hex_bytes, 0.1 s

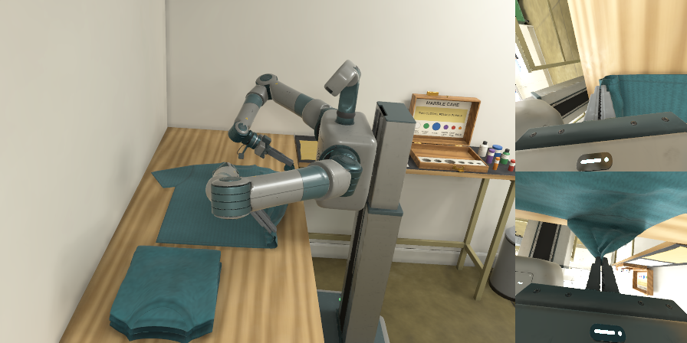R 194 868 1901, 88 48 -1, 1 0 100, 4. L 108 911 1431, 65 76 0, -76 65 1, 2. Base. Camera 977, 3 44 90, 100 -6 0

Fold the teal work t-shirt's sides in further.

82580976080180E802FA77FF81D7DF800800800FFF800800800
